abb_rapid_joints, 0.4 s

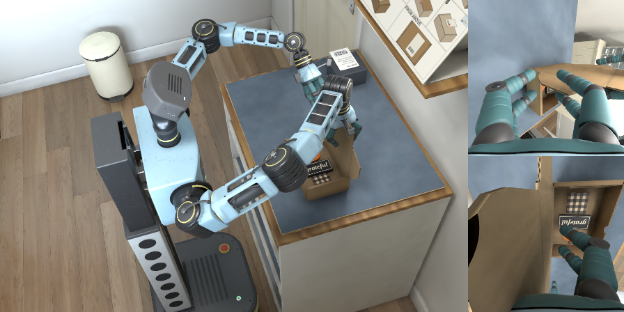R joints 120 8 -113 61 -61 84 48, 570 -39 191, 14 0 -99, -99 1 -14, 40, tips 18 -28 131, 19 28 131, -19 28 131, -19 -28 131. L joints 108 51 -107 84 -42 58 -66, 571 146 160, 17 -70 -70, 0 -71 71, 30, tips 18 23 131, 19 -23 131, -19 -23 131, -19 23 131. Torso joints 622. Base. Camera 93 -966 1422, 9 61 -78, 96 -26 -10
T_ROB_R: MoveAbsJ [119.7,7.6,-113.2,61.1,-61.4,84.2,47.9], vmax, fine, tool0;
T_ROB_R: g_MoveTo 39.9;
T_ROB_R: Set_thumb [18.3,-28.2,131.2];
T_ROB_R: Set_index [18.6,27.9,131.4];
T_ROB_R: Set_middle [-18.6,28.1,130.8];
T_ROB_R: Set_ring [-18.6,-28.2,130.8];
T_ROB_L: MoveAbsJ [107.5,51.0,-107.1,83.9,-41.9,58.0,-66.4], vmax, fine, tool0;
T_ROB_L: g_MoveTo 29.9;
T_ROB_L: Set_thumb [18.5,23.2,131.1];
T_ROB_L: Set_index [18.6,-22.8,131.1];
T_ROB_L: Set_middle [-18.6,-23.0,131.0];
T_ROB_L: Set_ring [-18.6,23.0,131.0];
Set_torso [621.8];
Set_base [0.0,0.0,0.0];

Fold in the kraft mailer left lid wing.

T_ROB_R: MoveAbsJ [119.4,7.5,-113.3,60.9,-61.4,84.1,47.8], vmax, fine, tool0;
T_ROB_R: Set_thumb [18.3,-28.2,131.3];
T_ROB_R: Set_index [18.6,27.8,131.5];
T_ROB_R: Set_middle [-18.6,28.3,131.5];
T_ROB_R: Set_ring [-18.6,-28.8,131.0];
T_ROB_L: MoveAbsJ [107.5,50.5,-107.1,83.4,-41.8,58.0,-66.3], vmax, fine, tool0;
T_ROB_L: g_MoveTo 29.4;
T_ROB_L: Set_thumb [18.5,22.8,130.4];
T_ROB_L: Set_index [18.6,-22.6,130.8];
T_ROB_L: Set_middle [-18.6,-22.7,131.1];
T_ROB_L: Set_ring [-18.6,22.8,131.1];
Set_base [0.1,-0.1,0.0];
